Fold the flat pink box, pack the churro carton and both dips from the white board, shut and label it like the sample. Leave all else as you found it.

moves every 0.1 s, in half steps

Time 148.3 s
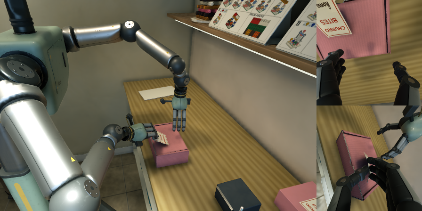C530 R496647436562548562567427490000t500492644i523504645m500506646r477505645e458598314 L528651465497600498505502600122t500570645i523430647m500430646r477430646e468545498

R514462508t500505498 L516494525494546498500m500494500r500494500e501516506
R517466511500502497500r500499500 L518494526494546498500t500505499e502514501
R523474513498504496500 L516494525494548498500e502512497
R528484517496506495500 L511494521496542499500e504512495
R532492517496508492500 L505496514497522500500t500501500
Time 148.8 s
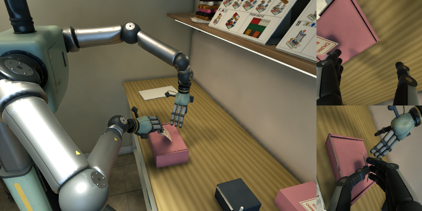C530 R502641439565547560565425489000t500492644i523503645m500506647r477504645e463595317 L532649471497600494542507591126t500575644i523426646m500426646r477426647e468548499

R529496515498508493500
R517496508498506496500
R500498503 L497498500501500498500
hold
hold
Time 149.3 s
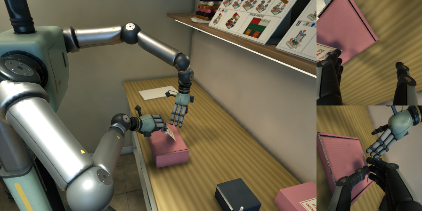C530 R507640440569546556562423487000t500492644i523503645m500506647r477504645e464598320 L533649471497600494545507589126t500576645i523426646m500426646r477426647e468548499

hold
R506510505503498502500 L494504495
R515520507505494506500 L490508487
R518524506505494509500 L489508484
R516524505505494509500 L491508483
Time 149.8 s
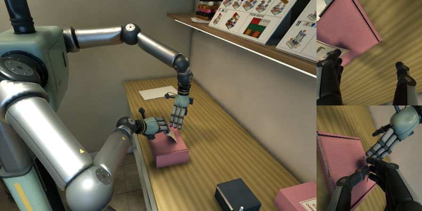C530 R510644442565547560566426487000t500492644i523503645m500506647r477504645e465596320 L532651469497600494545507589126t500576645i523426646m500426646r477426647e468549499

R500522503504496505500 L489510484498498499500
R484522498 L488510486
R477522497 L486510489
R477524497e496510505 L487510487
R481526498 L489512489
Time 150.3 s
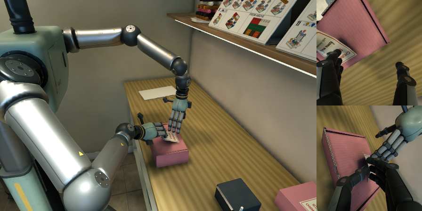C530 R507651441563547562568428487000t500492644i523503645m500506647r477504645e463599320 L529654465497600494544507590126t500576645i523426646m500426646r477426647e468551499

R484526498 L489512489
R486528499 L487514490
R487526500 L487514490
R492516501i500498499 L491520495
Ri500499500r500499500 L496524499
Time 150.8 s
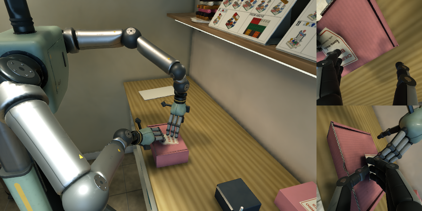C530 R504657441563547562568427487000t500492644i523502645m500506647r477505645e461602321 L527659462497600494544507590126t500576645i523426646m500426646r477426647e468553498

L499522502
Rr500496499 L497516500500500500500
L497512500
L497512500
R497498500
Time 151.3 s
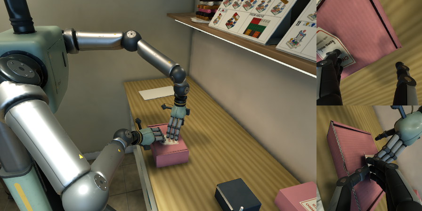C530 R504658441563547562567427487000t500491644i523502645m500506647r477505646e461602321 L528663462497600493544508590126t500576645i523425646m500425646r477425646e468556497

Li500501501
Lm500502501
Rr500495498 Lr500502501
Li500502501
Lm500503501
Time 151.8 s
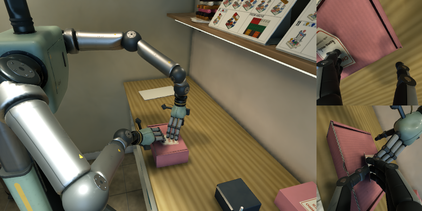C530 R504657441563547562567427487000t500491644i523502645m500506647r477505646e461602321 L528663462496600492544509589126t500576645i523425646m500425646r477425646e468557497

R497498500t500502499m500497499r500498499 L494508501i500503501r500503501
R500496500t500501500m500499500r500500501 L494510501
R503494500t500499500i500501500m500501500r500501500 L494512501i500503501m500503501
R503494500r500501500 L497514500i500503502
R503496500t500499500i500502500m500501500r500502500 L497516500
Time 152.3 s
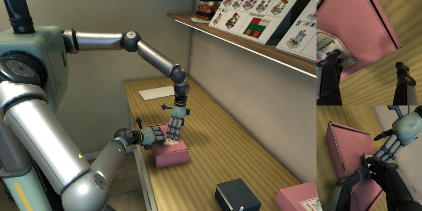C530 R505657441563547562568427487000t500490645i523502645m500506647r477506646e461602320 L528663462496600491544510589126t500576645i523425646m500425646r477425646e468557497

R503496500t500499499i500502500m500502500r500502500 Li500504502m500504502r500504502
R503496500t500495499i500506500m500506500r500506500 Li500505502
R504494498t500490500i500512501m500510500r500509500 Lm500505502r500505502
Rt500485500i500515502m500512500r500512501 Li500505502
R504496498t500482500i500516502m500512500r500512501 Li500506502m500505502r500506502
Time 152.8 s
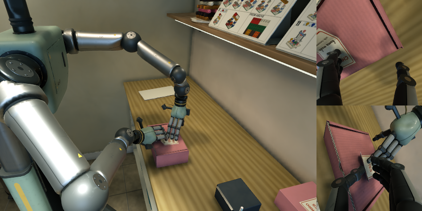C530 R506656440563547562568427487020t500479644i523515646m500517647r477517647e462601320 L528663462496599490544511589126t500576645i523425646m500425646r477425646e468558497

R503496500t500484499r500509500 Lm500505502
R504496501t500487500i500506500 Lm500505502
R503496502 Li500505502m500505502r500505502
Lr500505503
Rt500498501
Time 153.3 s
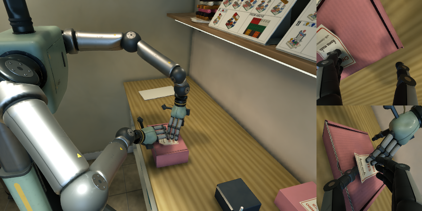C530 R507655440563548562568428487040t500466644i523523647m500523647r477524646e462600319 L528663462496599490544511589126t500576645i523426646m500425646r477425646e468558497

Rt500500501
Rt500501501 L494514501m500506502
Rt500502501 Lr500506502
Rt500503501
Rt500503501 L496514502i500505502
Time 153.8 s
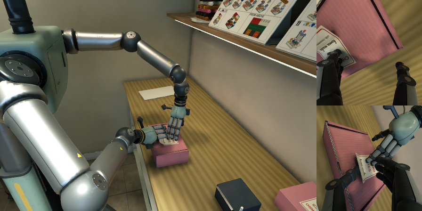C530 R507655440563547562568428487036t500469645i523523647m500523647r477524646e462600320 L528663462496599490544511589126t500576645i523426647m500426646r477426647e468558498

Rt500503501
R497500500t500503501
R494498501
R491496498t500502500
R488496499 Lm500505503r500506502
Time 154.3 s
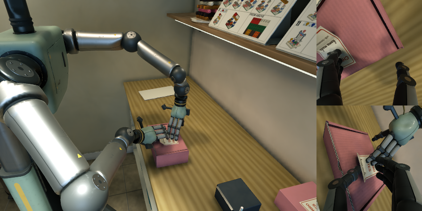C530 R506655440563547561567427487034t500471646i523523647m500523647r477524646e462600319 L528663462496599490544511589126t500576645i523426647m500426646r477425646e468558498

R486496499
R481494498t500503499
R480494497
R480494497t500503498 Lm500507502r500507503
R485498496t500501499 Li500506502
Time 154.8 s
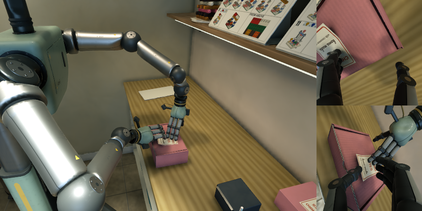C530 R503654439563547562567427487032t500474645i523523647m500523647r477524646e460601318 L527663462496599490544511589126t500576645i523426647m500425647r477425646e468557498

R490500500t500501500 Lm500507502r500507503
R490500500e503498500 Lr500507503
R488498499
R492498501 Lr500508503
Li500506502
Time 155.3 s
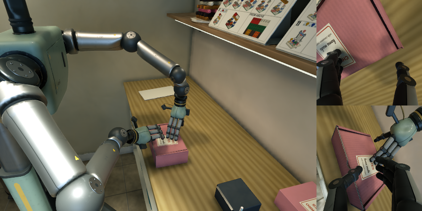C530 R500654438563547562568427487031t500474645i523523647m500523647r477524646e460601318 L527663462496599490544511589126t500576645i523426646m500425646r477425646e468558497

hold
Lm500507502
R498498499m500501500
R481486482t500496500i500504500m500504500r500504500 L498502503
R455472460t500493500i500508500m500508500r500507500 L498488503
R454466436t500490500i500510500m500510500r500510500 L504476495516512489500r500508502
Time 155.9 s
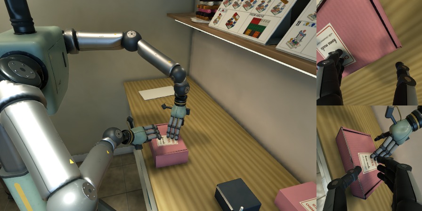C530 R495650432563548562568428487041t500470645i523528647m500529647r477528647e457600313 L528662462497600492545508589126t500576645i523430648m500430648r477429648e468557498

R470466421t500489500i500511500m500511500r500511500 L508470483524532478500i500501501
R486470413t500488500i500512500m500511500r500512500e458428427 L511470473529542472500i500496499m500497499r500500499
R494474409t500487500i500512500m500512500r500512500 L514470473528544471500m500495498r500494498e502472468
R506478411t500488500i500511500m500511500r500511500 L515472474527546472500m500495498r500493498
R512482413 L516474477527546472500i500498499
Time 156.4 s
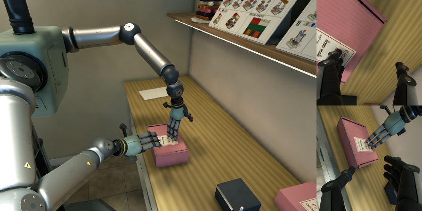C530 R494643408563547562567427487073t500454645i523545647m500545647r477545647e443581294 L533654455523596513574474562126t500576645i523427647m500428647r477428647e469547491

R516482414 L514474478527544472500m500498500e498480476
R518484412 L513474477525544474500e500500490
R519486414 L508486483518532481500r500499500e501510498
R520486412 L501504496e502514497
R514490440 L497514500e502518497
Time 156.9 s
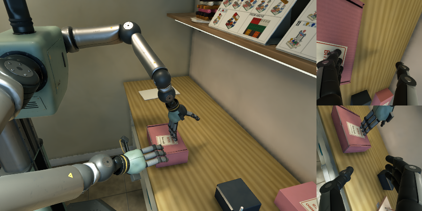C530 R499639384563548562568427487078t500451645i523547647m500547647r477547647e426563284 L536651451543588519581453535126t500576645i523426647m500426647r477426647e469546488

R504496478 L496514502e502516497
L484510501
R498500503 L468508498
L455508496
L452508493
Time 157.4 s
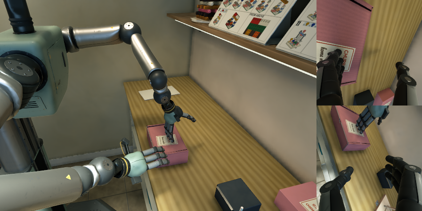C530 R499639383563547562568427487078t500451645i523547647m500547647r477547647e424561284 L530653450543589518581454536126t500576645i523427647m500428648r477429648e469546490

L454506494m500497498r500496498
L454506494
L452506496m500496499r500495498
L452506496i500497499m500498500
L467506497m500500501r500495498
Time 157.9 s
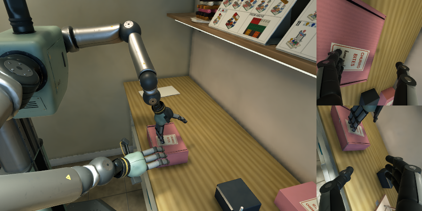C530 R499639383563547562568427487078t500451645i523547647m500547647r477547647e424561284 L519653448542589518581454536126t500576645i523427647m500427647r477426647e468545492

L483506499i500497499m500499499
hold
Lm500496498r500499500
L495504504m500497499r500500501
Rt500496500i500504500m500504500r500504500 L493474509500498500500m500499500r500501500e496476502
